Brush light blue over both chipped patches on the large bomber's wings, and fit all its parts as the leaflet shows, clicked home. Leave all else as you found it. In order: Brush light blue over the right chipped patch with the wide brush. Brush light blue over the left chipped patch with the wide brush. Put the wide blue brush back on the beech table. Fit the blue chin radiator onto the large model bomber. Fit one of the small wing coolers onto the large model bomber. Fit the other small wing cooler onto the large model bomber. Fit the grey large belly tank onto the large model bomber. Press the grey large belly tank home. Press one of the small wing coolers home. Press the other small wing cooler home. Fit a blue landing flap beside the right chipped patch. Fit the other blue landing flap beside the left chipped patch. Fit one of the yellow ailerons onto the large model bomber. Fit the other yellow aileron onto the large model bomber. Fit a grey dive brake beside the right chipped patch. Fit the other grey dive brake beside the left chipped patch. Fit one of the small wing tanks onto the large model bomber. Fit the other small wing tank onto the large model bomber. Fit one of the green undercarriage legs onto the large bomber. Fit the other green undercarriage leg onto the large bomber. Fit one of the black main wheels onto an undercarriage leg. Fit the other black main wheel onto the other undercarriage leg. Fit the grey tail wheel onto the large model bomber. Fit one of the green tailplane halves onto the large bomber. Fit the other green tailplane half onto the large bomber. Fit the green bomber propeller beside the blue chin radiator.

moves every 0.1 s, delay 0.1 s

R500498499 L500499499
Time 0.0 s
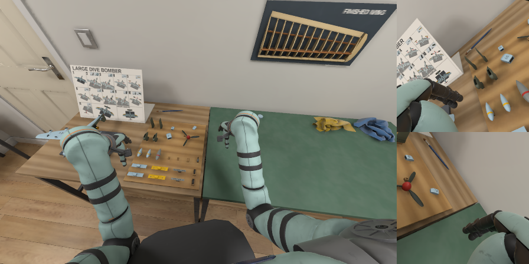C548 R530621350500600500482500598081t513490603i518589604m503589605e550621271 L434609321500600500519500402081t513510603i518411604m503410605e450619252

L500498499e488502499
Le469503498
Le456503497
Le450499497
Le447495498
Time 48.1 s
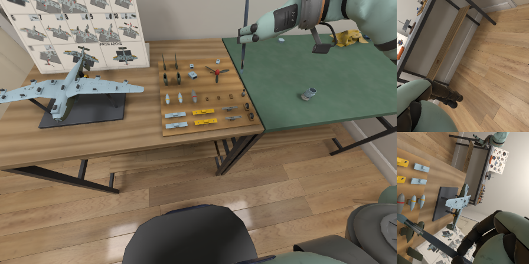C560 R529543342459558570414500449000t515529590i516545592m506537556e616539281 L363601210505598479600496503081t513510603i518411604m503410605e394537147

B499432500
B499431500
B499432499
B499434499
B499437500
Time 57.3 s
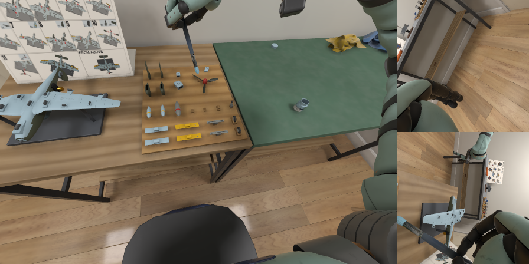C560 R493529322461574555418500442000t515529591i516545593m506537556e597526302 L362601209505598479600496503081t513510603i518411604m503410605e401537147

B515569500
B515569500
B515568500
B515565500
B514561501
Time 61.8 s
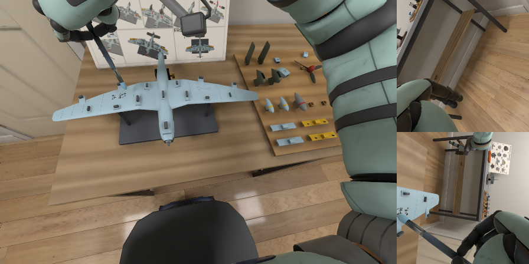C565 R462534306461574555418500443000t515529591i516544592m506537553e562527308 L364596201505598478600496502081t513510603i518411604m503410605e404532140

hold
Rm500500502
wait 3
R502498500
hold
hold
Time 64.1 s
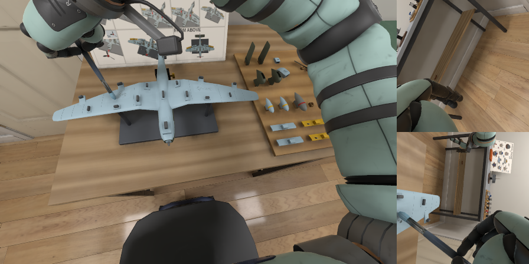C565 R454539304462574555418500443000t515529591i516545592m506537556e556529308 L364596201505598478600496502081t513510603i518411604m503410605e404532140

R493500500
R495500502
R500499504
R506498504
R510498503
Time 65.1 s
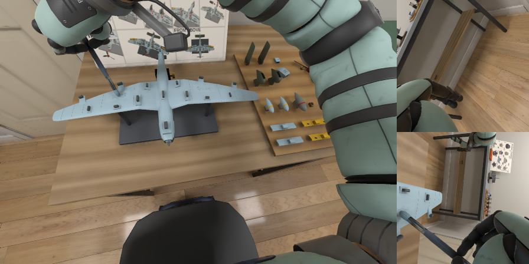C565 R457539306462574556418500443000t515529591i516545592m506537556e558530308 L364596201505598478600496502081t513510603i518411604m503410605e404532140

R511498500
R510497501
R508492501
R506486499
R503479499
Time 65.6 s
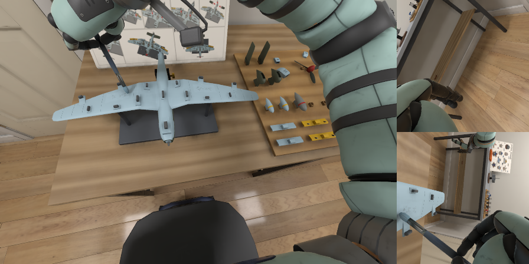C565 R462537307462574556418500443000t515529591i516545592m506537556e563530308 L364596201505598478600496502081t513510603i518411604m503410605e404532140

R501474499
R501474499
R502477499
R502486499
hold
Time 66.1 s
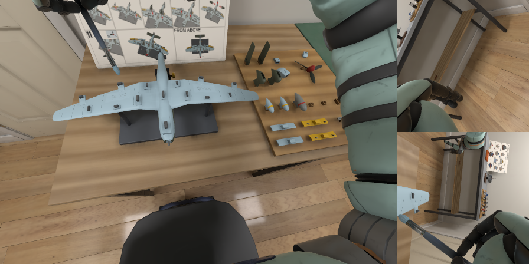C565 R462525307462574556418500443000t515529591i516545592m506537556e562522307 L364596201505598478600496502081t513510603i518411604m503410605e404532140

R501498499
hold
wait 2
B500498500
B500490500
B500478500
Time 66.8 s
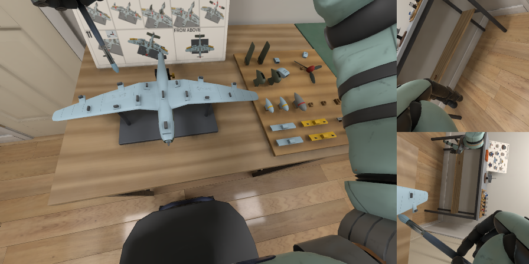C565 R462525307462574556418500443000t515529591i516545592m506537556e562521307 L364596201505598478600495502081t513510603i518411604m503410605e404532140

B500467500
B499457500
B499448499
B500442499
B500438500
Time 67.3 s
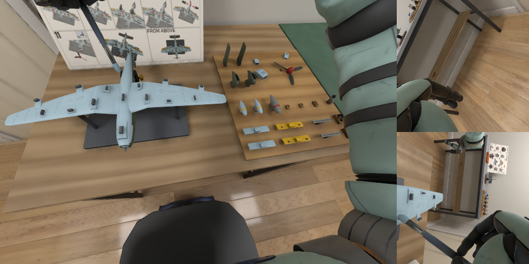C565 R463524307462574556418500443000t515529591i516545592m506537556e560521306 L364596201505598478600496502081t513510603i518411604m503410605e401532139

B499435500
B499435500
B499437499
B499442499
B500448500
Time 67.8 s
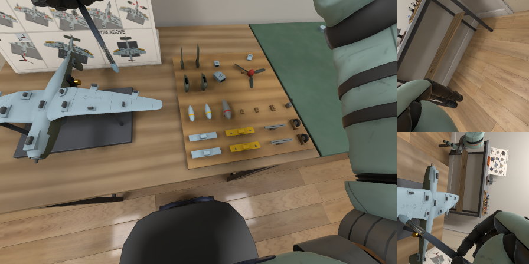C565 R462524307462574556418500443000t515529591i516545592m506537556e558521306 L364595201505598478600496502081t513510603i518411604m503410605e400532139

B500456500
B500465500
L499500499501500500500 B500476500
B500488500
hold
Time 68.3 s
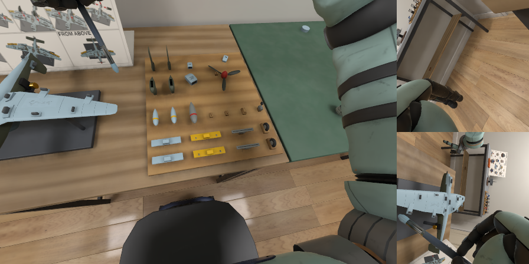C565 R462524307461574555418500443000t515529591i516545592m506537556e559521306 L363595201504598479600496502081t513510603i518411604m503410605e402532139

L497501498
hold
hold
hold
Rt500504498
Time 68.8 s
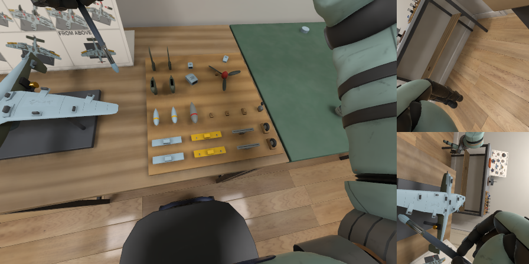C565 R462525307462574556418500443000t515529591i516545592m506537556e562521307 L364596201505598479600496502081t513510603i518411604m503410605e404532140

hold
hold
hold
R502499500
R504502503499503499500
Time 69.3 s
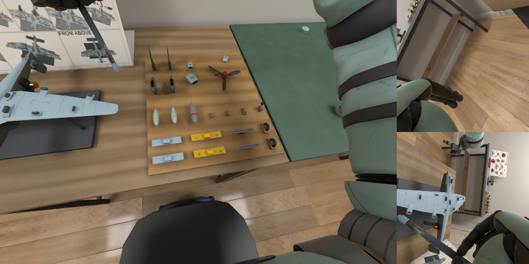C565 R462525307462574556418500443000t515529591i516545592m506537556e562521307 L364596201505598479600496502081t513510603i518411604m503410605e404532140

R505505506497507498500
R507509510495510498500
R509513514493512497500
R510515517492514497500
R510515519492515497500
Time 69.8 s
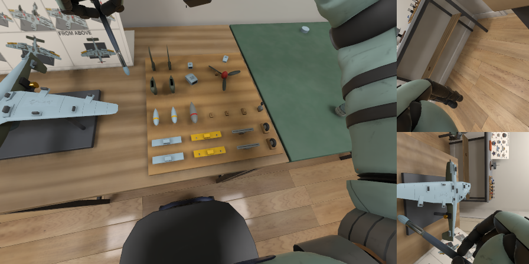C565 R466530313474580554409499458000t515529591i516545592m506537556e564521307 L364596201505598479600496502081t513510603i518411604m503410605e404532140

R509514521491516497500
R508514523491516498500
R508513524491515499500
R508513525491515499500
R506511524492516499500
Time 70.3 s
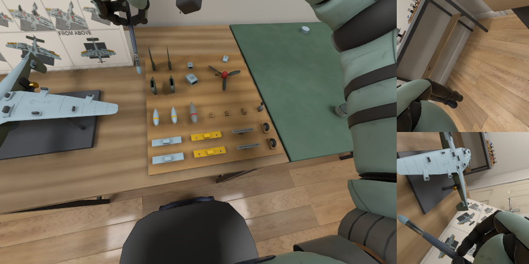C565 R470539325492590544401498486000t515529591i516545592m506537556e565522307 L364596201505598479600496502081t513510603i518411604m503410605e404532140

R505509522492516500500t500504497
R504507520491515501500t500505497i501496498
R504507520491515501500t500504498m500500499
R504507521492515502500
R504507523492515503500
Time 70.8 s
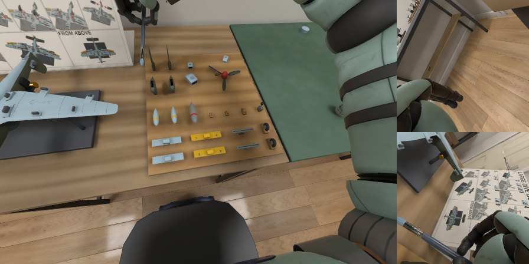C565 R472545338503596528401498516000t515529590i516545592m506537555e563522307 L364596201505598479600496502081t513510603i518411604m503410605e404532140

R504507524492516503500i500497498m500500501
R504506524492516503500i501496498
R503506524493515504500t500505498m499500500
R503506525493515505500t500505497i501495497m500500499
R504506525493515505500t500506497i500494497m500500498
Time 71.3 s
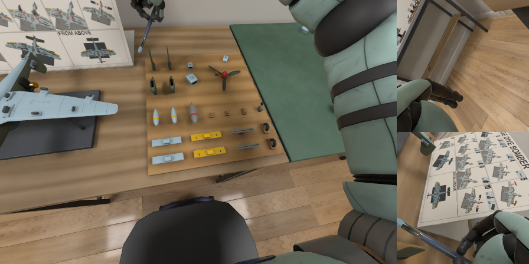C565 R474550351502599511411497545000t515529590i517545593m505537555e560524307 L364596201505598479600496502081t513510603i518411604m503410605e404532139

R504506526493515505500i500493496
R503506526494516506500t500507497i501493496m500501498
R503506526494516507500t501507497
R503506526495515507500
R503505526495515507500
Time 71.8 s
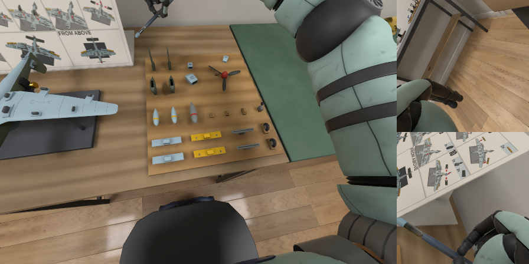C565 R475554365493600497428497569000t514529590i516545593m506538553e554527308 L364596201505598479600496502081t513510603i518411604m503410605e404532139

R503505525495515507500
R503506525496516508500
R503508523497516508500
R503510521497515508500
R503514518498512507500
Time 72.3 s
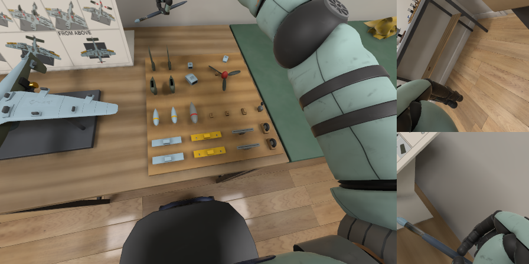C565 R475559379477597492451496587000t514529590i516545593m506538553e545530307 L364596201505598479600496502081t513510603i518411604m503410605e404532139

R502519514499509505500
R502526509500505503500
R502530504
R501527500t500505498i501495497
R501519499t500503499i501496498m500499501
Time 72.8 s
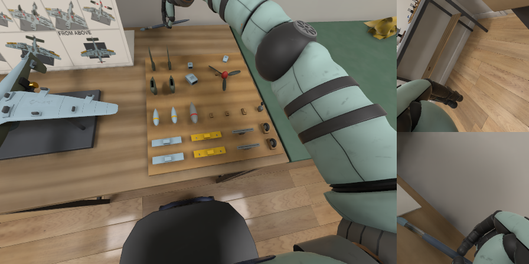C565 R476573385470595493462495592000t514529590i516545593m506538553e540537306 L364596201505598479600496502081t513510603i518411604m503410605e404532139

R501509498m500499502
R502502497
Rm500500502
hold
hold
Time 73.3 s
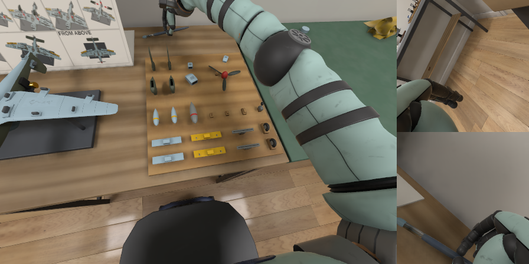C565 R476577386470595493462495592000t514529591i516544593m506537555e541540307 L364596201505598479600496502081t513510603i518411604m503410605e404532139

R501498498
hold
R502501498499502501500
R503505498499504502500
R503507497499503503500
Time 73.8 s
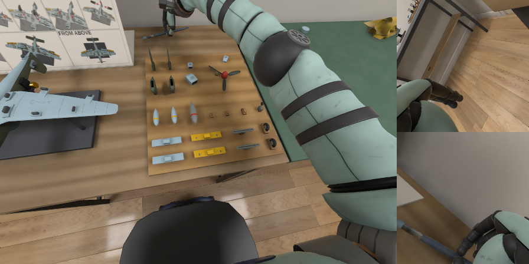C565 R476578386469595493464495593000t514529591i516544593m506537555e541540307 L364596201505598479600496502081t513510603i518411604m503410605e404532139

R502506497499502503500
R502506498
R502505498t501503498i500497498m500500501
R501503498t500502499i500499499
Rt500500499i501500500m500500499
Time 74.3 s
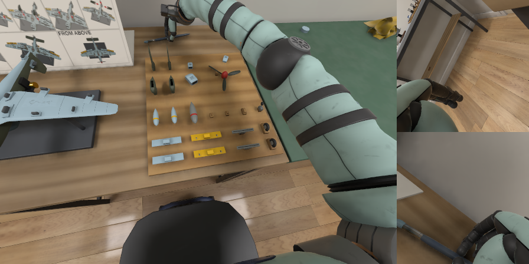C565 R476582385466594493466495594000t514529591i516544593m506537556e543543307 L364596201505598479600496502081t513510603i518411604m503410605e404532139

Rt500499500i500501500m500500499
Rt500498500i500502500
Rt500497500i499503500
Rt500496500i500504500m500500501
Rt500495500i499508499m500499504
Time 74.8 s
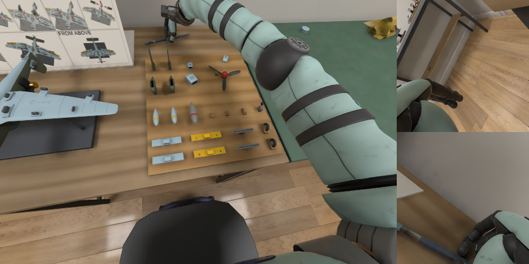C565 R476582385466594493466495594003t514527590i516547593m506537555e543544307 L364596201505598479600496502081t513510603i518411604m503410605e404532139

Rt500498500m500500505
Rt501500500m500500505
Rm500500504
R502496498
R502494498
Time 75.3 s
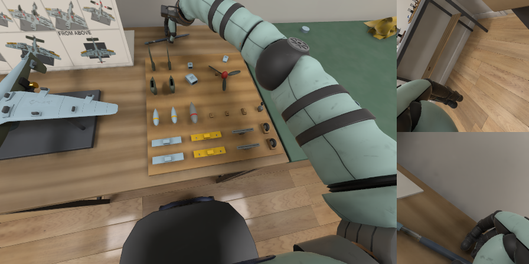C565 R476582385466594493466495594008t515524590i515554592m506537561e543544307 L364596201505598479600496502081t513510603i518411604m503410605e404532139

R501488498e497492500
R501482498
R502483498
hold
hold
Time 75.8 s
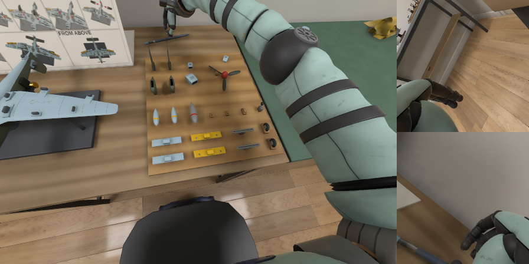C565 R476576385466594493466495594008t515524590i515554592m506537562e544540307 L364596201505598479600496502081t513510603i518411604m503410605e404532139

hold
hold
R501498498
hold
Rt500498504i499504506m499500505
Rt500487512i500516513m499502520
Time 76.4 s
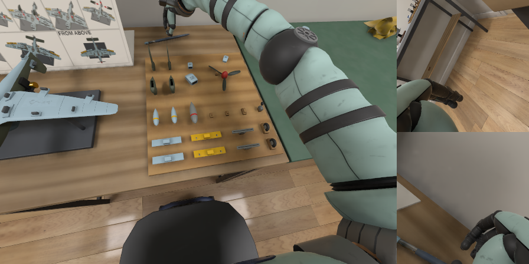C565 R476576385466594493466495594008t515524591i515554592m506537562e543540307 L364596201505598479600496502081t513510603i518411604m503410605e404532139

Rt499476514i501528513m499521537
Rt500472509i503529506m500549537
Rt499476502i504517501m501551524
Rt498486499i505508499m501530508
Ri504503499m501515500
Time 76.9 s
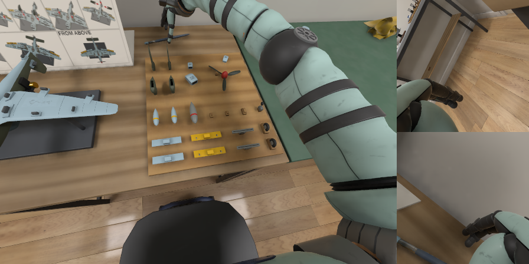C565 R476576385466594493466495594077t514494604i517587605m505581606e543540307 L364596201505598479600496502081t513510603i518411604m503410605e404532139

Rt499497499
hold
hold
Ri500503499
R502496497
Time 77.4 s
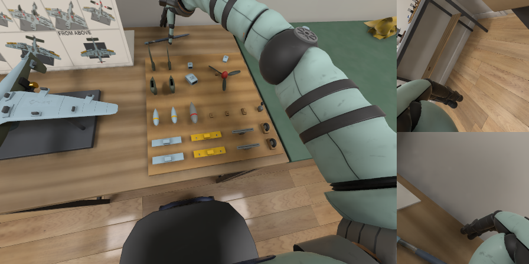C565 R476576385466594493466495594081t513490603i520586605m505589605e543540307 L364596201505598479600496502081t513510603i518411604m503410605e404532139

R503488494
R505481491500499500500t500509502i500498500m500497500
R507481488500495499500t500515502i500491501m500491500
R507485485500490498500t500517501i500489500m500488500
R506488486501486498500t500513500m500488500
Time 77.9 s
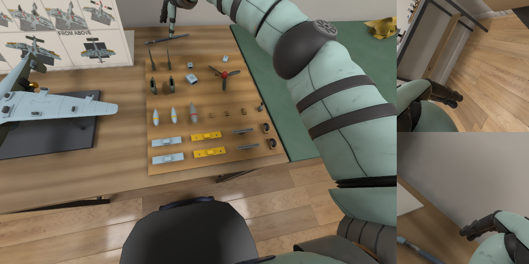C565 R478570381468594491461495592070t513499605i520580607m505584605e549537308 L364596201505598479600496502081t513510603i518411604m503410605e404532139

R506490487501483498500t500511500m500488500
R507491487501483497500i500495499m500488500
R507491485501483497500t500505500i500490500m500493500
R507491484501482497500t500503500i500495500m500495500
R507491483501482497500i500496500m500497500
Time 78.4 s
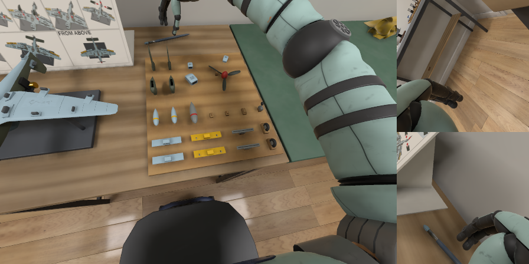C565 R481566374477596485435496576043t513512605i520569606m505568605e554537308 L364596201505598479600496502081t513510603i518411604m503410605e404532139

R508491482502482498500m500498500
R508491482502482498500t500505499i500497499m500497499
R508491482502483498500t500501500i500499500m500499500
R508491481502483498500t500505500i500497500m500497500e505496500
R509492481502482498500t500498500i500499500m500501500
